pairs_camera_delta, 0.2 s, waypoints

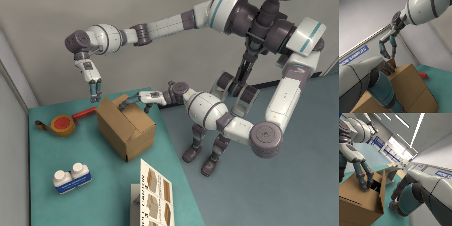R -336 -71 1103, -6 86 51, 51 46 -73, 7, tips 21 40 153, 30 66 155, 6 70 155. L -176 -16 1223, -66 57 50, 71 24 66, 119, tips 22 13 152, 30 -130 153, 6 -131 154. Base. Camera 1137, 11 -60 -79

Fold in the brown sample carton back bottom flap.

R: position x=+26 y=+21 z=-14 rotation rx=-0.1 ry=+3.6 rz=-4.0 grip=-7 thumb thumb_x=+0 thumb_y=+5 thumb_z=+0 index index_x=+0 index_y=-2 index_z=+0 middle middle_x=+0 middle_y=-5 middle_z=+0 | L: position x=-1 y=+4 z=+5 rotation rx=+0.6 ry=+1.3 rz=-0.9 grip=-11 thumb thumb_x=-1 thumb_y=+0 thumb_z=+0 index index_x=+0 index_y=+4 index_z=+2 middle middle_x=+0 middle_y=+9 middle_z=+2 | base forward=+0 left=+0 turn_left=+0.0
